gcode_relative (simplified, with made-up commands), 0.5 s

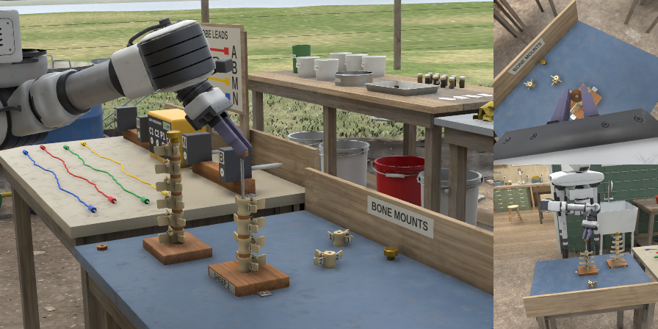R 642 -79 266, 45 -47 -76, -73 -69 0, 20. Base. Camera -126 -1349 546, 51 83 -21, 85 -53 -3

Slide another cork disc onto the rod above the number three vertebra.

G91 G1 X-0.3 Y0.5 Z-53.1 A0.0 B0.0 C0.0 S0.0
